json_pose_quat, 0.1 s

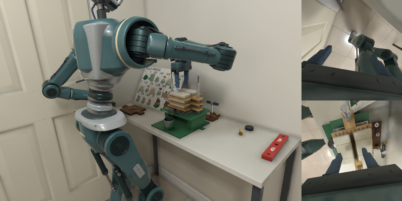R 390 -111 998, 2 0 -100, 100 0 2, 58. L 119 270 716, -3 -11 -99, 29 -95 9, 110. Base. Camera -377 -803 1239, 59 75 -30, 77 -63 -7
{"right": {"position": [0.390, -0.111, 0.998], "rotation": [0.007, 0.706, 0.708, 0.006], "gripper": 0.058}, "left": {"position": [0.119, 0.270, 0.716], "rotation": [0.051, 0.988, 0.145, -0.023], "gripper": 0.110}, "base": [0.000, 0.000, 0.000]}

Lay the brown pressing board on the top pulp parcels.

{"right": {"position": [0.353, -0.073, 0.996], "rotation": [-0.008, 0.709, 0.705, 0.017]}, "left": {"rotation": [0.051, 0.988, 0.146, -0.022]}}
